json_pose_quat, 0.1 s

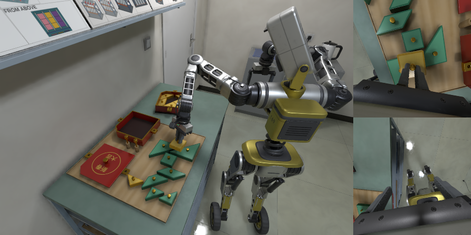R 275 52 1153, 0 0 -100, 0 -100 0, 110. L -34 498 964, -11 12 -99, 74 67 0, 15. Base. Camera -727 479 1664, 78 4 -62, 6 -100 2
{"right": {"position": [0.275, 0.052, 1.153], "rotation": [0.000, 1.000, 0.000, 0.000], "gripper": 0.110}, "left": {"position": [-0.034, 0.498, 0.964], "rotation": [0.074, -0.405, -0.911, -0.032], "gripper": 0.015}, "base": [0.000, 0.000, 0.000]}

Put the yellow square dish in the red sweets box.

{"right": {"position": [0.274, 0.052, 1.153]}, "left": {"position": [0.015, 0.512, 0.964], "rotation": [0.071, -0.427, -0.901, -0.034], "gripper": 0.000}}
